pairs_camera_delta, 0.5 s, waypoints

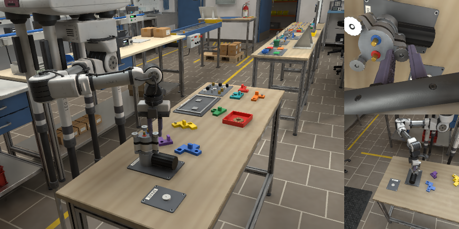R -61 68 1098, 3 92 38, 100 1 -10, 23. Base. Camera 628, -4 -92 -39

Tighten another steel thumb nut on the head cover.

position x=+0 y=-9 z=-4 rotation rx=+0.0 ry=+1.0 rz=+0.4 grip=+10 | base forward=+0 left=+0 turn_left=+0.0
